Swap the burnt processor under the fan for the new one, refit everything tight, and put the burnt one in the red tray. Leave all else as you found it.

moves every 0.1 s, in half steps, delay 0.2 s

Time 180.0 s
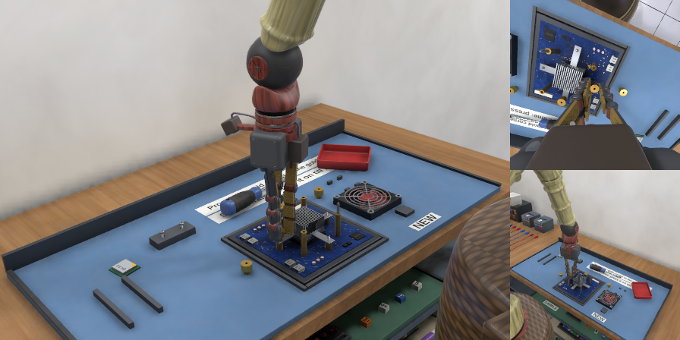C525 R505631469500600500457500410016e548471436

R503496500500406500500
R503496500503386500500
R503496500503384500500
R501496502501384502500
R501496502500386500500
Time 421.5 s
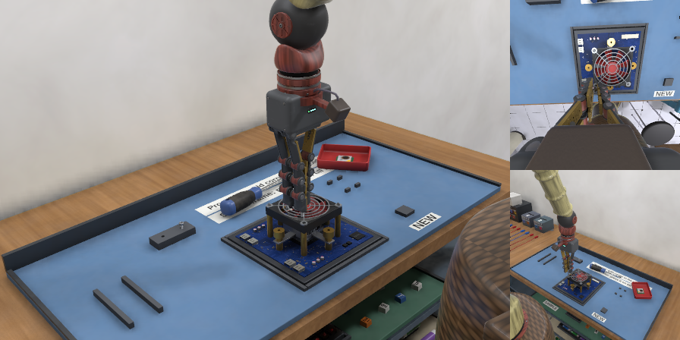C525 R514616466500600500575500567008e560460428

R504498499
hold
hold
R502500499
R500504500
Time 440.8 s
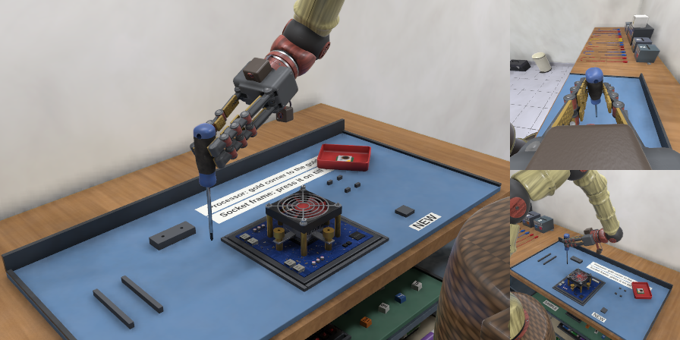C525 R480596470442541430423500564033e554483465

R502504499
Re492498509
hold
hold
R503502500
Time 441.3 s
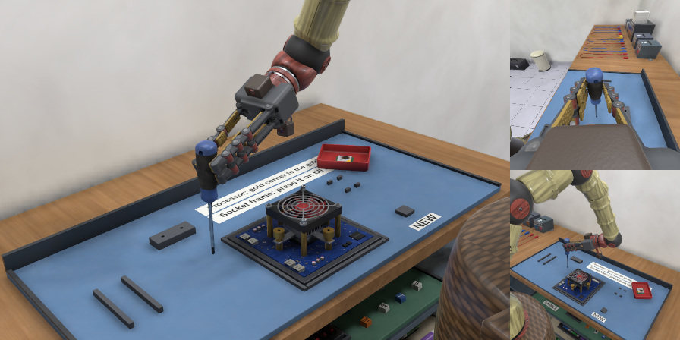C525 R480602471442542430423499564033e553486468

R504508499
R503510498
R502508499502500499500
R502504499
hold
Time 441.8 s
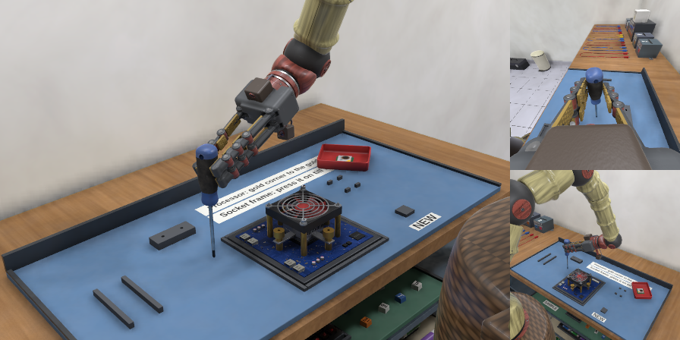C525 R480604470442542430423500564033e552487469

hold
R502502499514502489500
R500500497525502480500
R502500493532500475500
R501500494532500475500
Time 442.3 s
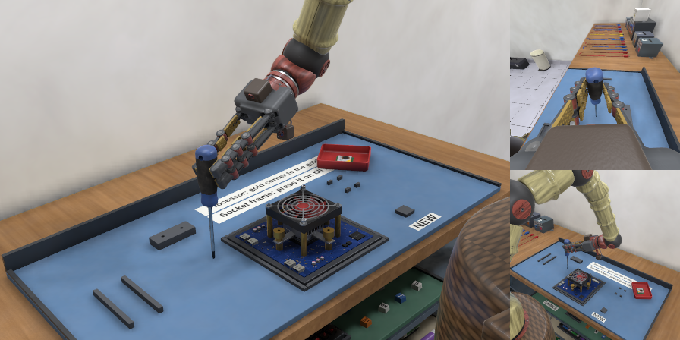C525 R480604471443545432423500564033e552486467

R500500497532500475500
R500502497532500475500
R502502496532500475500
R501502494532502475500
R501502494532502475500
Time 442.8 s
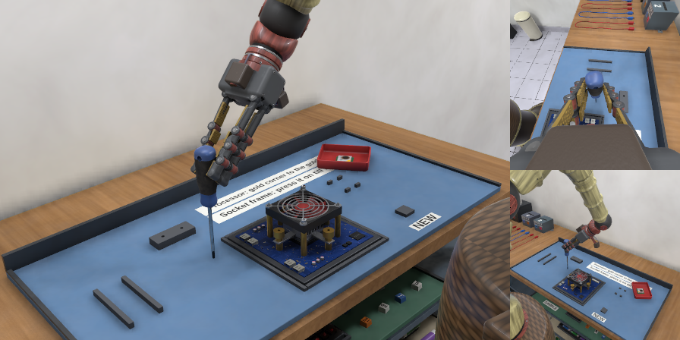C525 R479603470457573448423500564033e552472453

R501502494532500475500
R501504494532500475500
R501504494533500477500
R502504493533500477500
R502504493532500475500
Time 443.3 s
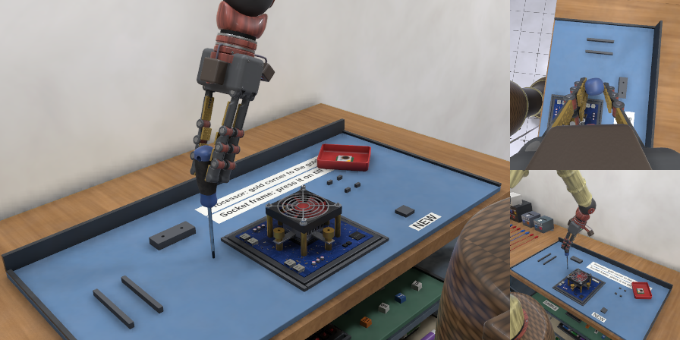C525 R478602469476592470423501564033e550464440

R501504494532502475500
R501504494530502477500
R502504496522500486500
hold
hold
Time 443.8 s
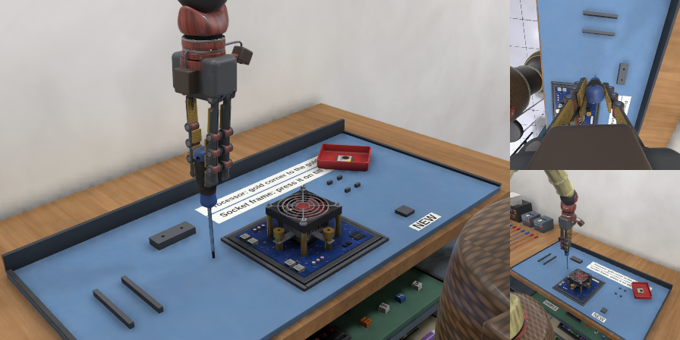C525 R477602468497600496424501564032e545462430

hold
R504502499500500500490
hold
R504504499
hold
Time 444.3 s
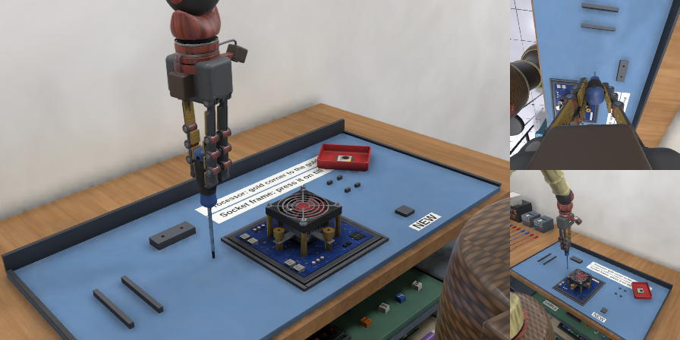C525 R477603468500600500423500564032e545462429

hold
hold
hold
hold
hold
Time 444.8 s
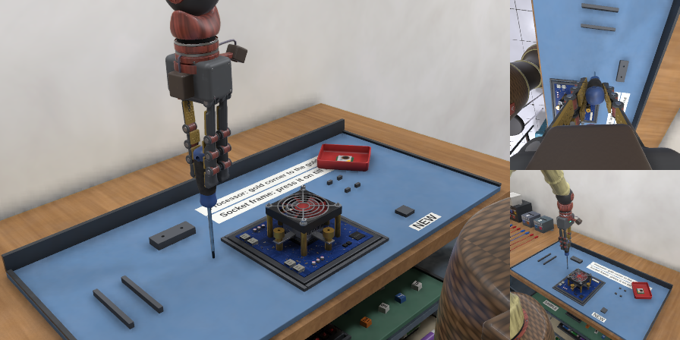C525 R477603468500600500423500564031e545462429

hold
R506494498
R506486498
R503480498
R503480498
R503486500
R503492500
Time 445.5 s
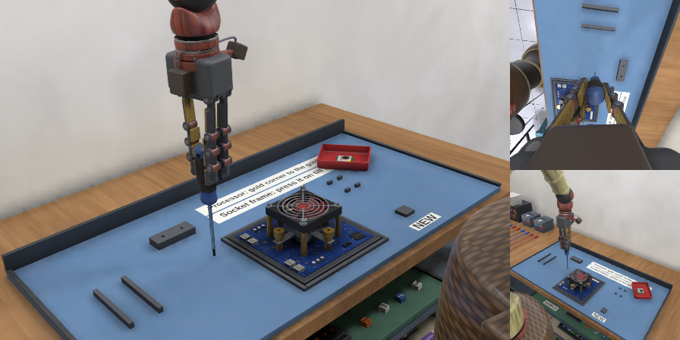C525 R477601468500600500423500564031e546461428

hold
hold
R503488498
R503476498500496500500
R504452499500478500500
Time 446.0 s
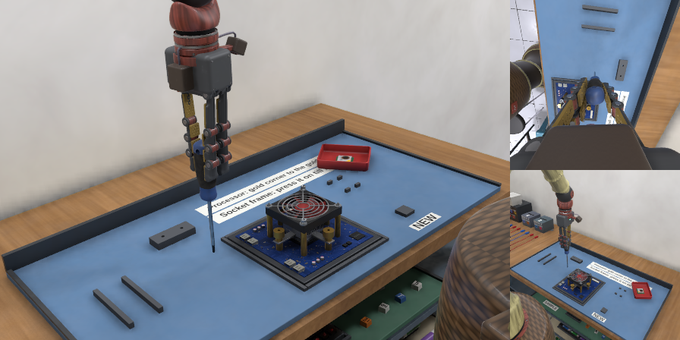C525 R477600468500600500423500564031e546460428

R504430499500460500500
R504418499500450500500
R507422499500446500500
R522440498500448500500
R539460498500450500500
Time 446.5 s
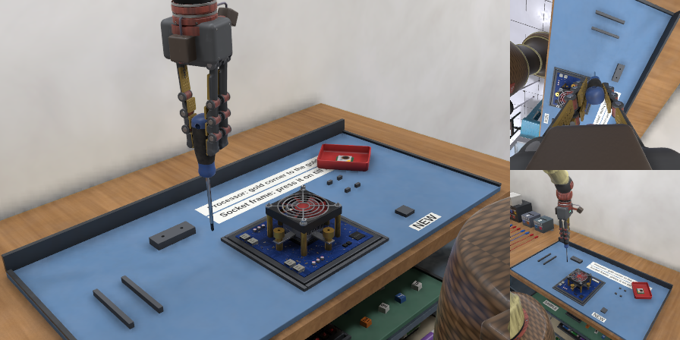C525 R478587468500600500410500543031e552455424

R566480494500446500500
R587490491500440500500
R599494491502436499500
R604496490502432499500
R598498492502434499500
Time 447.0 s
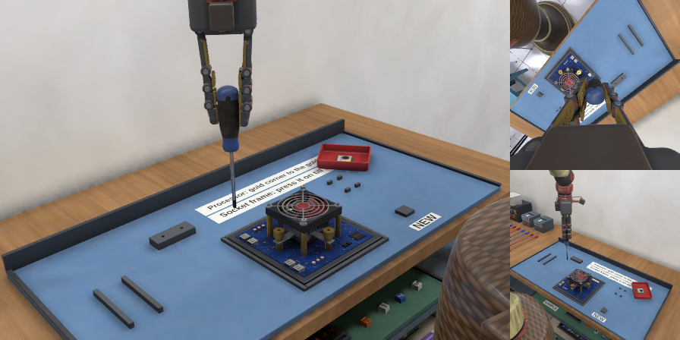C525 R490578467499600500400499494031e565449419

R585500492500442497500
R562502495500456497500
R538508496499468498500
R517510499499482498500
R507510499
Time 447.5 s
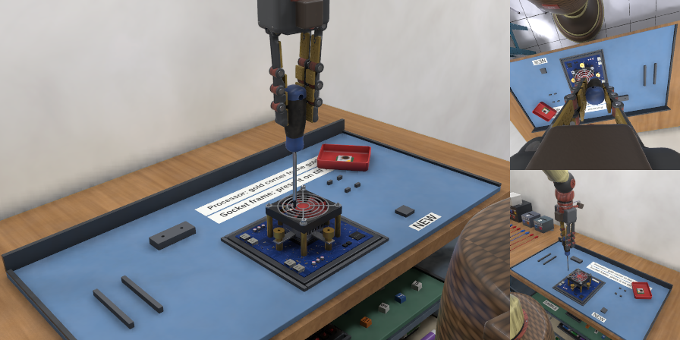C525 R513578465499600500417500444031e579445413

hold
hold
R504494499501500502500
hold
R502498499
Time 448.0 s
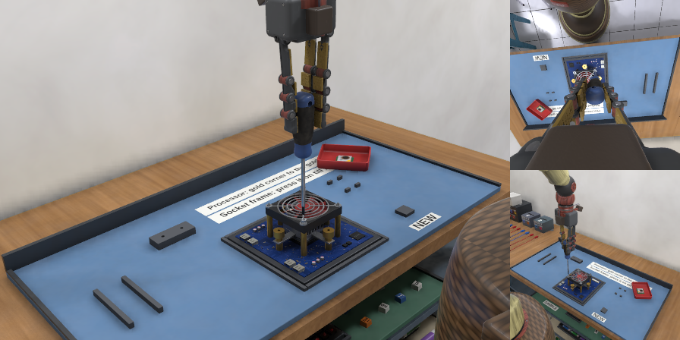C525 R515581464500600499422500437031e579446413

R502506499
R502512499
R503512498
R503510498
R504504499
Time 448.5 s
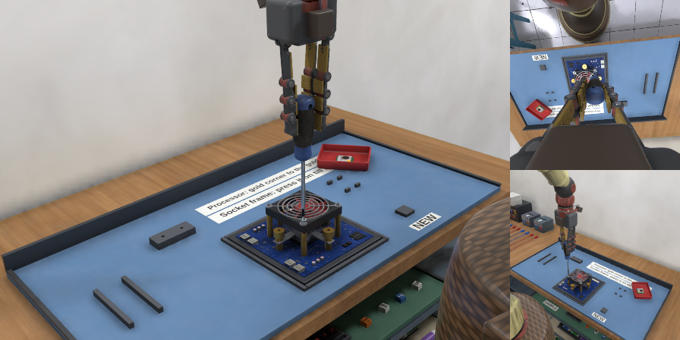C525 R515583464500600500422500437031e578446414

hold
hold
hold
R502502499500546500500
R503502498500594500500
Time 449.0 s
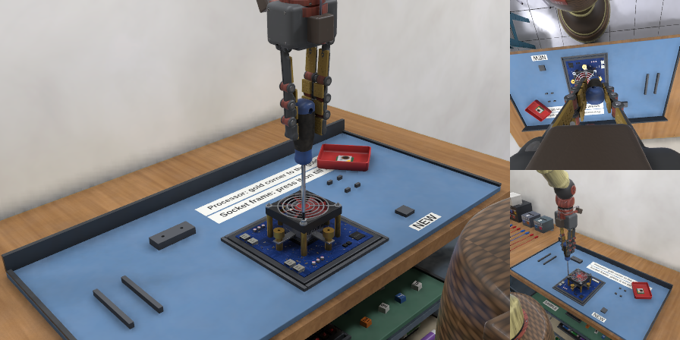C525 R515583464500600500422500437031e577446414

R503502498501614502500
R504502499500614503500
R503502500498614501500
R503502500498616501500
R503502500500616500500
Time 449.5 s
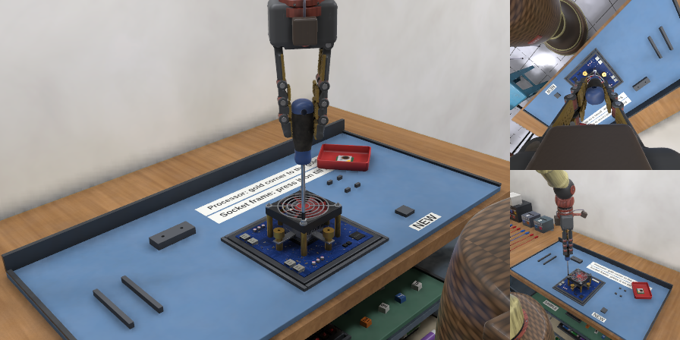C525 R515583464500600500400500506031e578446414

R504504499501616502500
R504504499501616502500
R504502499500614503500
R503502500498614501500
R503500500498616501500
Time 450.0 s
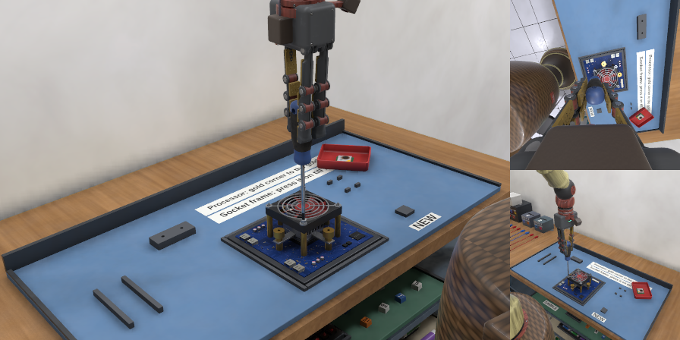C525 R515584464500600500455500590031e577446414

R504500499500616500500
R504502499501616502500
R506502498501614502500
R504500499501614502500
R504500499500616500500
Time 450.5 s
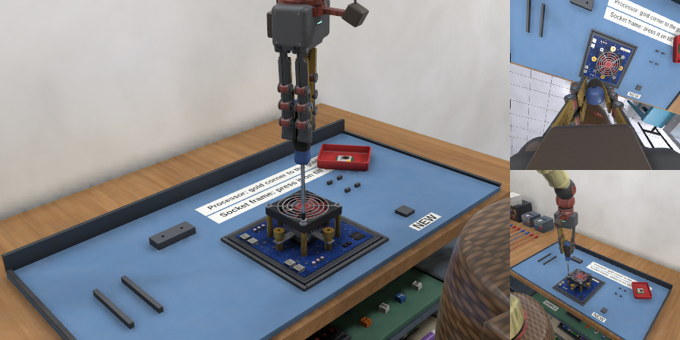C525 R515584465500600500555500583031e577446414

R504502499498616501500
R503502498500614500500
R503500498500614500500
R503500498500616500500
R503502498500616503500
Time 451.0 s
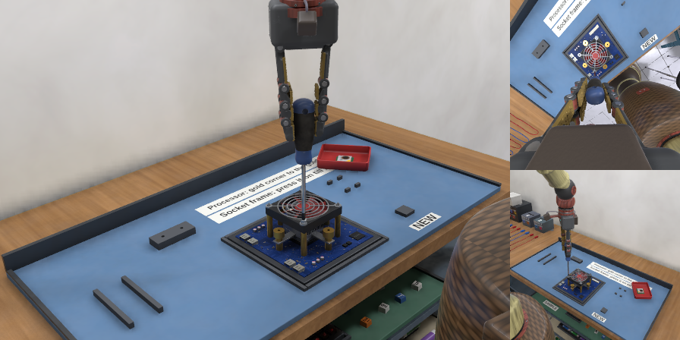C525 R515584465500600500600500495031e577447414

R503502498501616502500
R503502498500616500500
R502502499498614501500
R502502499498614501500
R503502498500616500500
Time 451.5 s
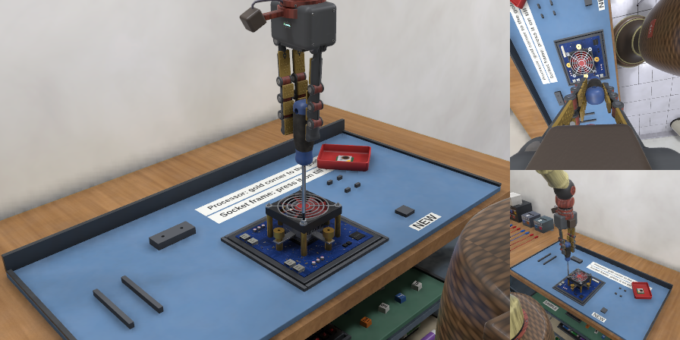C525 R515584464500600500545500411031e578447414

R503502498500608500500
R503502498501568502500
R504502499500526500500
hold
hold
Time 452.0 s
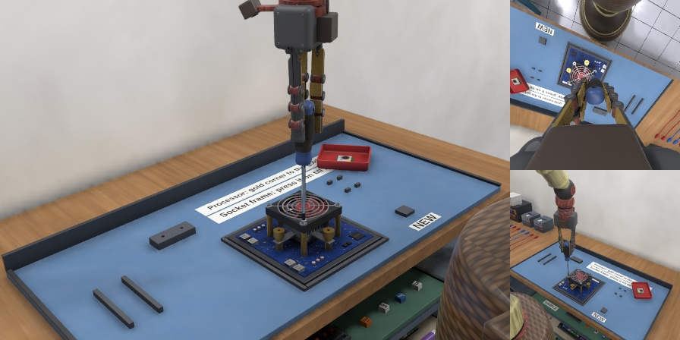C525 R515584464500600500457500410031e578447414

R503494498500500500500
R503488498500494500500
R503488498500456500500
R504492499500416500500
R504494499500396500500
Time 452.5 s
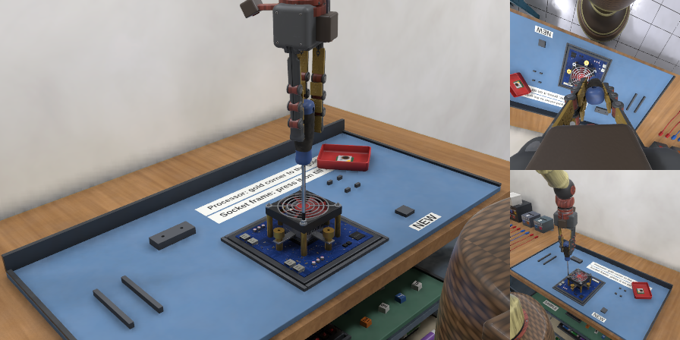C525 R515583464500600500457500410031e578446414

R503496500500392500500
R503496500500392500500
R503496500500392500500
R504496499501392502500
R504496499501392502500
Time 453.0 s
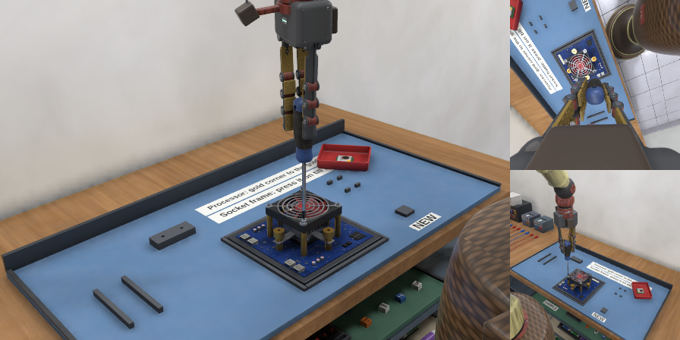C525 R515583464500600500543500410031e578446413

R504496499500392500500
R503496500502392499500
R503498500502392499500
R503498500500390500500
R503496500500390500500
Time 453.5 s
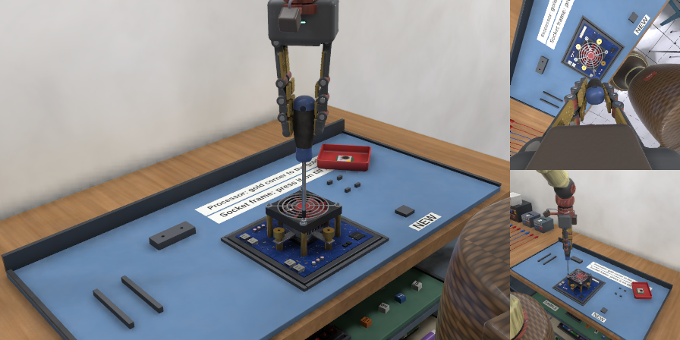C525 R515583464500600500599500486031e579446413

R503496500500392500500
R503496500500392500500
R503496500500392500500
R502496499503392500500
R502496499503392500500
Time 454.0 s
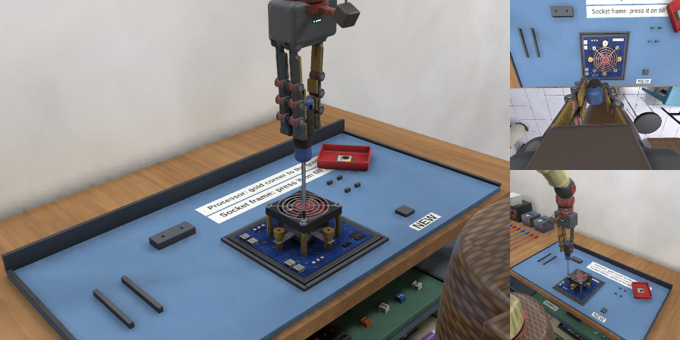C525 R515583465500600500565500576031e579447413

R502496499500392500500
R502496499500392500500
R502498499500392500500
R503498498502390499500
R503496498502390499500
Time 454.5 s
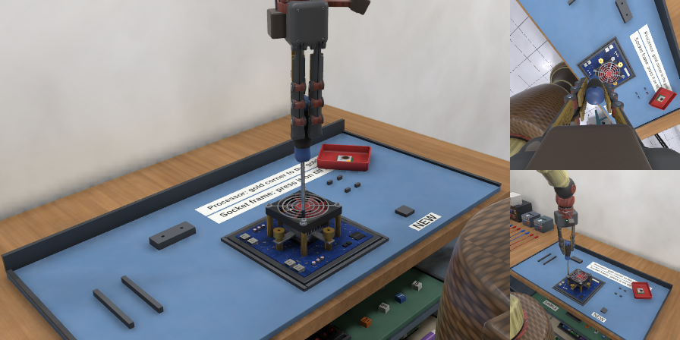C525 R515583465500600500473500596031e579447413

R502496499501398502500
R503502500500436500500
R504510499500484500500
R503508500500540500500
R503500500500584500500
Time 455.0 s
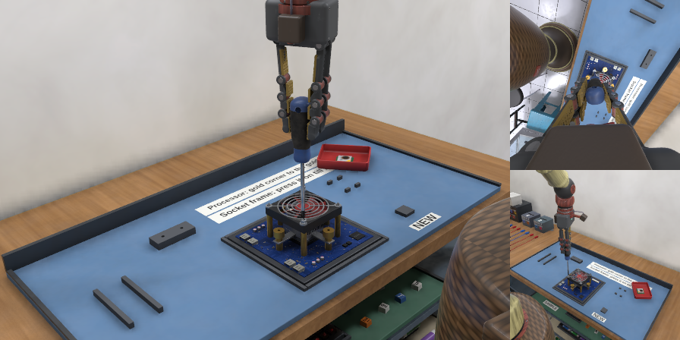C525 R515583464500600500409500541031e578447414

R504502499498606501500
R504502499500610503500
R504502499501610502500
R503502500500610500500
R503502500498610501500
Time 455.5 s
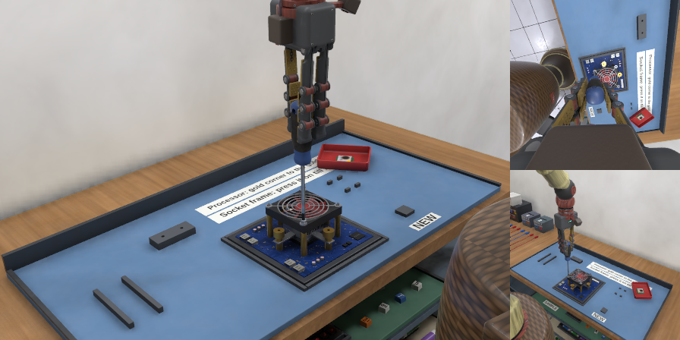C525 R515584465500600500455500589031e578447414

R504502499498610501500
R506502498501610502500
R506502498501612502500
R504502499500612500500
R504502499500610500500
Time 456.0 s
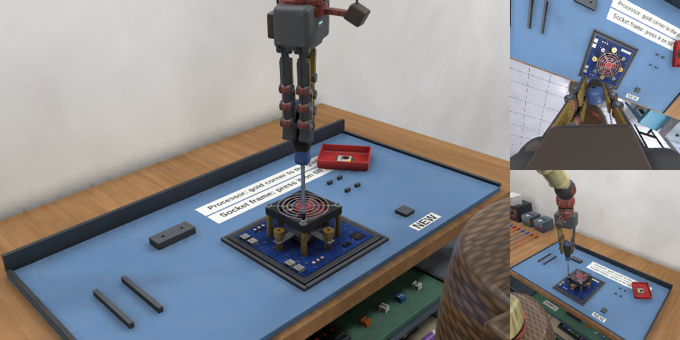C525 R515584465500600500550500587031e578447414

R503502498500610500500
R505502496500610500500
R505502496500610500500
R505502496501612502500
R503502498500612500500
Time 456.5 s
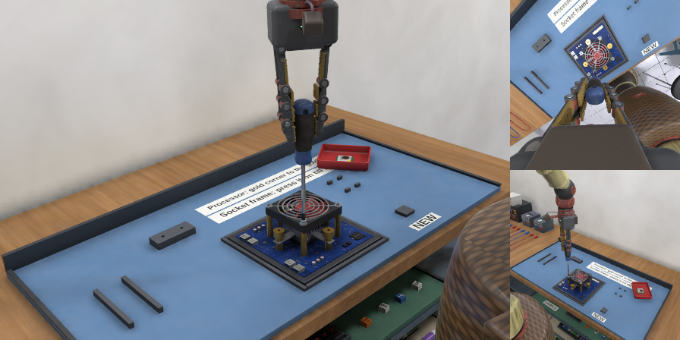C525 R515584464500600500600500505031e578447414

R503502498498610501500
R504502499498610501500
R503502498500610500500
R503502498500610500500
R503502498500610500500
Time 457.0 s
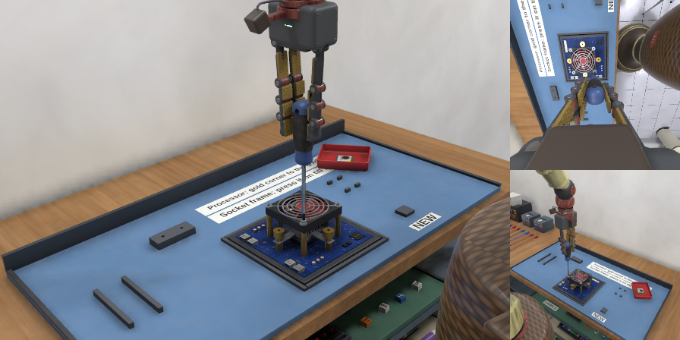C525 R515584464500600500559500419031e578447414

R503502498500612503500
R503502498500604500500
R503502498500566500500
R504502499500526500500
R504502499
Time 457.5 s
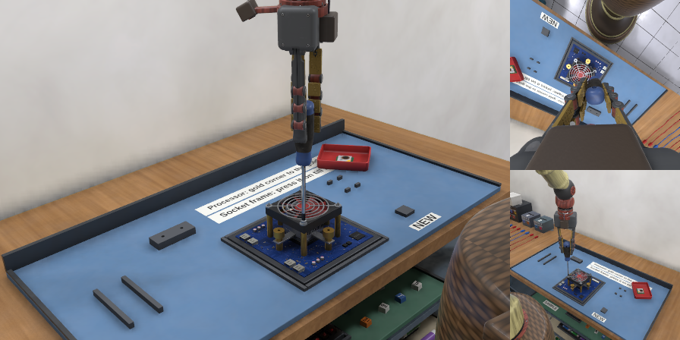C525 R515584464500600500466500406031e578447414

hold
R503500498
R503494498
R504488499500494500500
R504488499500456500500
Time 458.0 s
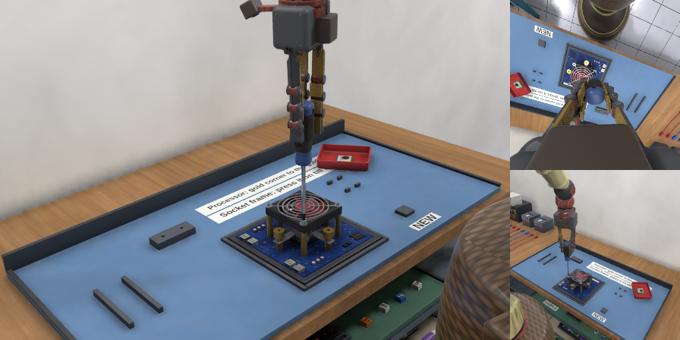C525 R515584464500600500456500410031e578447414

R504492499500416500500
R504496499500396500500
R504496499500392500500
R504496499500392500500
R504496499500392500500
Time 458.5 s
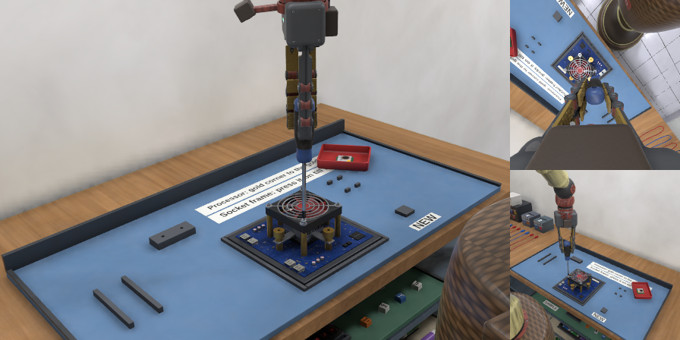C525 R515583464500600500514500401031e579447413

R503496500500392500500
R503496500500392500500
R503498500500392500500
R503498500501392502500
R503496500501392502500
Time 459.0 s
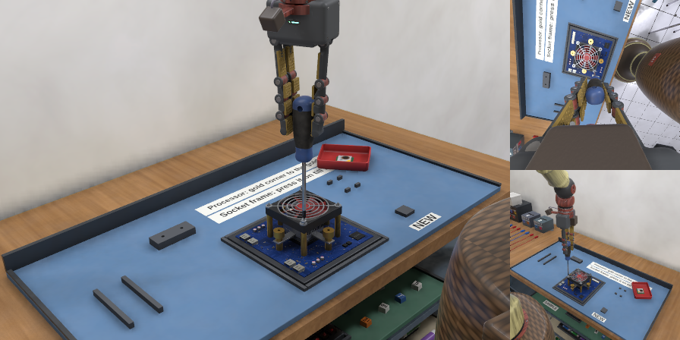C525 R515583464500600500591500458031e579447413

R504496499502392499500
R504496499502392499500
R503496500500392500500
R503496500500392500500
R502498499500390500500
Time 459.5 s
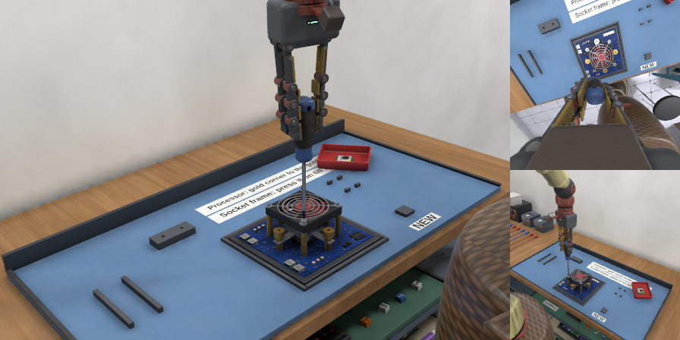C525 R515583464500600500585500553031e579447413

R502498499502390499500
R502496499503392500500
R502496499501392502500
R502496499500392500500
R503496500500392500500
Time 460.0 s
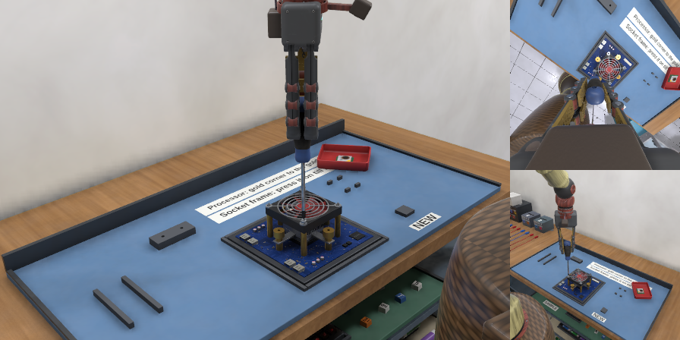C525 R515583465500600500502500600031e579447413

R502496499500392500500
R502496499502392499500
R502498499503398500500
R502504499501434502500
R504508499500482500500
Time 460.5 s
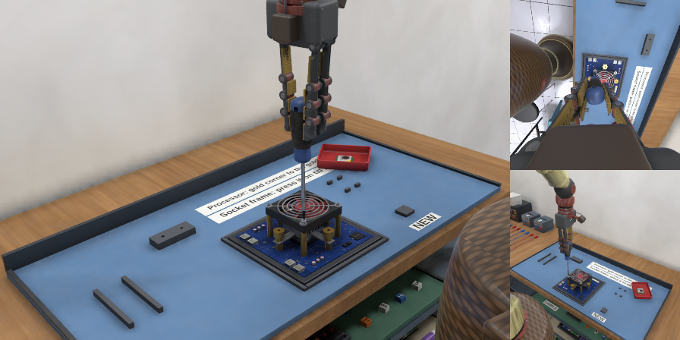C525 R515583465500600500418500557031e579447413

R504506499500540500500
R503500500500584500500
R503502500498606501500
R503502500498610501500
R504502499500610500500
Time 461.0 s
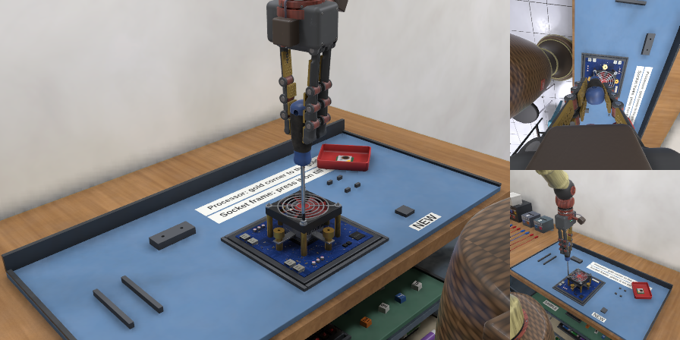C525 R515584464500600500431500572031e578448414

R504500499500610500500
R504502499501612502500
R504502499501612502500
R504502499501610502500
R504500499498610501500
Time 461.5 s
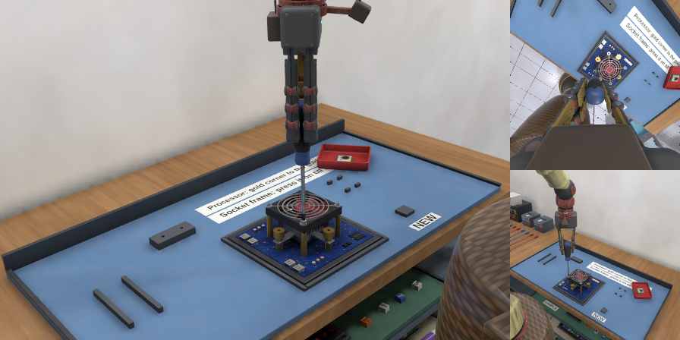C525 R515584465500600500532500595031e578448414

R504502499498610501500
R504502499500610500500
R505502496500612500500
R505500496501612502500
R505502496500610500500
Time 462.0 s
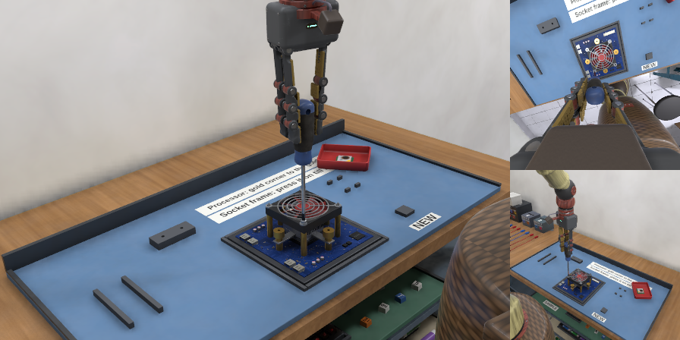C525 R515584465500600500594500534031e578448414

R504502499500610500500
R503502498498610501500
R503500498500610500500
R503502498500612500500
R503502498500612500500
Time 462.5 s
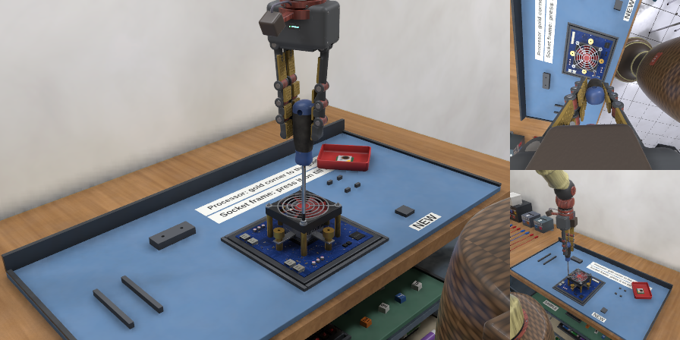C525 R515584464500600500580500440031e578448414

R503502498498610501500
R503500498498610501500
R502502499500610500500
R502502499500604500500
R502502499500568500500
